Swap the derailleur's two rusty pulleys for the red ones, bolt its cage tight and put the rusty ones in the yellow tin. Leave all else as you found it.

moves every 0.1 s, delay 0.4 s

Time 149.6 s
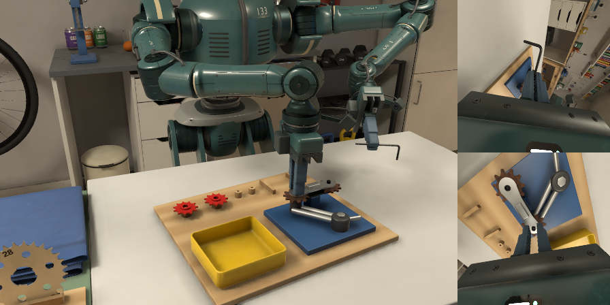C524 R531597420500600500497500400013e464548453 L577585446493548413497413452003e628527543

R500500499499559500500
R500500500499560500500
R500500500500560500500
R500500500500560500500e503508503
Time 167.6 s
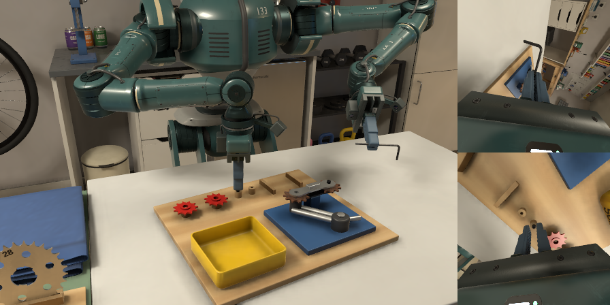C524 R503604441500600500492500400013e429556454 L577585446493548413497413452003e628527543

R525487493499551500500e525485494
R526491492500552500500
R526495492500551500500
R526497492499551500500
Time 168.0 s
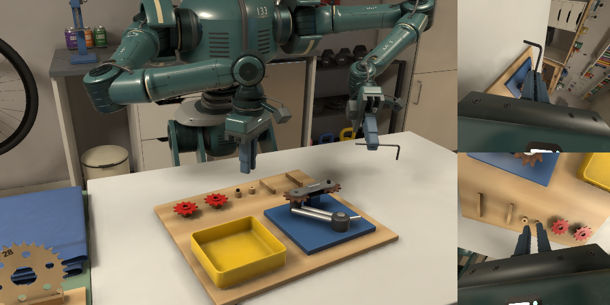C524 R511594439500600500434500425013e438552452 L577585446493549413497413452003e628527543

R526498493499551500500
R527500493500551500500
R527500492499551500500
R527500492499551500500
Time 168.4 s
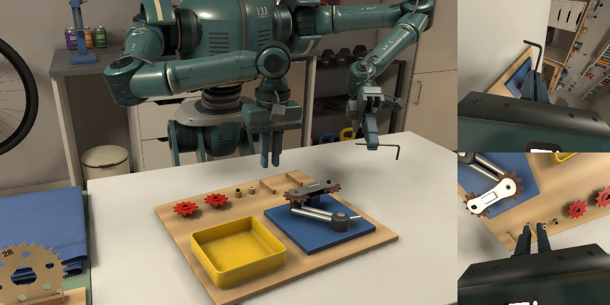C524 R522591436500600500400500493013e450550451 L577585446493549413497413452003e628527542

R529500492499550500500
R531500491499549499500
R530500491499546499500
R524503493500537500500
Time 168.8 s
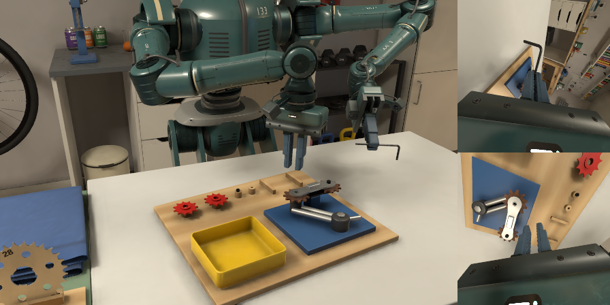C524 R534591433499600500424499565013e463549453 L577585446493549413497413452003e628527542

R517506495500527500500
R509505497499514500500
hold
hold
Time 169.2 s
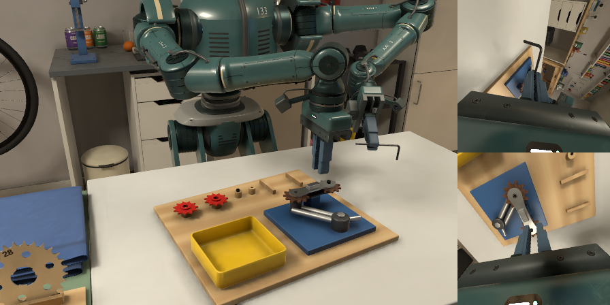C524 R547591429499600501481499598013e478547458 L577585446493548413497413452003e628527542

R500500500500500499500
hold
hold
R500505501500510500500
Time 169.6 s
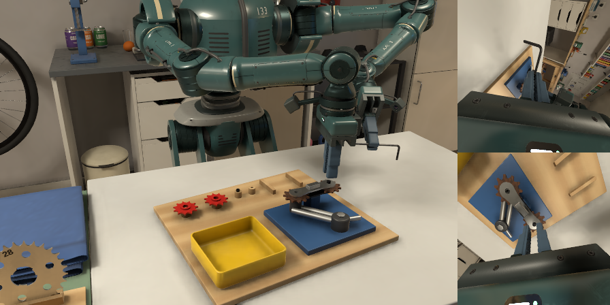C524 R549593429499600500494500600013e481547459 L577585446493548413497413452003e628527543

R499509501500518500500
R499510501500513500500
R500507500
R501505500
